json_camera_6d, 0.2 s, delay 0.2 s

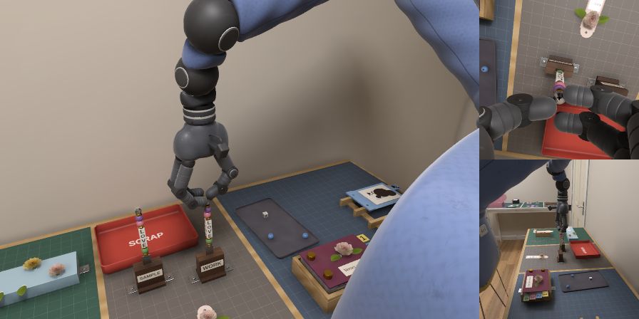R -73 84 727, 1 89 45, -84 25 -47, 1, tips 0 -14 159, 15 13 161, -15 5 158. Camera 609, -1 -89 -46
{"arm": {"position": [-0.073, 0.084, 0.727], "rotation": [0.535, 0.376, -0.757, -0.845, 0.247, -0.474], "gripper": 0.001, "thumb": [0.000, -0.014, 0.159], "index": [0.015, 0.013, 0.161], "middle": [-0.015, 0.005, 0.158]}}

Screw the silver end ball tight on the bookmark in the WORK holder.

{"arm": {"position": [-0.073, 0.085, 0.728], "rotation": [0.503, 0.391, -0.771, -0.864, 0.236, -0.444], "gripper": 0.000, "thumb": [0.000, -0.008, 0.155], "index": [0.015, 0.003, 0.156], "middle": [-0.015, 0.005, 0.157]}}
